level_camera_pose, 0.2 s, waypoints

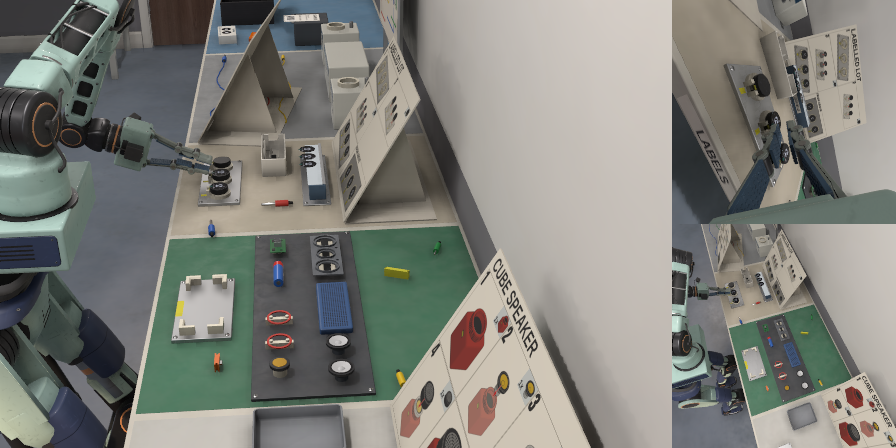R -312 844 1893, 94 34 6, 34 -94 1, 13. Base. Camera 894, -1 47 88, 100 2 0
R422711723594534506534406501013 B500500500

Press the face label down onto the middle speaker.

R423709725594533509534406492013
